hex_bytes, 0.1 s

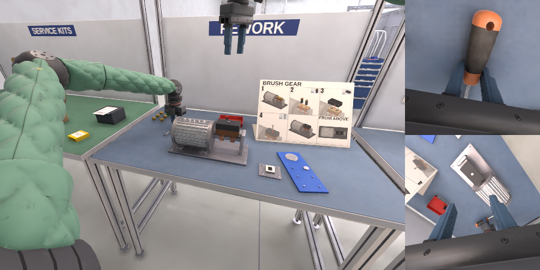R 105 38 641, 0 100 0, -73 0 -68, 55. L -146 433 888, 0 100 0, 89 0 -45, 27. Base. Camera 448, 0 49 87, 100 0 0

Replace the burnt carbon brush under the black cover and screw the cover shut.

8008008008008008007FC804800809800800800750800800800
